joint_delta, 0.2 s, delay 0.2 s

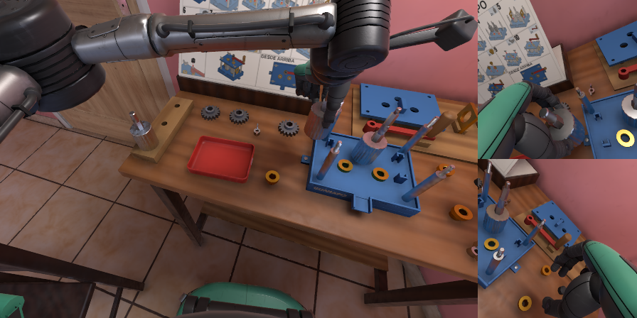R joints 134 120 -107 135 78 -76 14, 363 -408 994, 0 0 -100, 100 4 0, 39, tips 15 20 124, 24 74 125, 6 74 126, -10 40 66, -22 39 59. L joints 99 12 -85 103 55 -90 95, 470 -114 986, -1 -15 -99, -100 -5 2, 42, tips 16 -18 124, 23 -75 126, 6 -75 126, -10 -43 56, -22 -42 51. Torso joints 227. Base. Head 6 46. Camera 142 9 1267, 58 8 -81, 11 -99 -2

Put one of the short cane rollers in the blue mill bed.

R501501503502502497501501t500500500m500500500r500500500l500500500 L492329469388474440624485t502468491i498517496m500517495r500500500l500500500 T499 B500500500
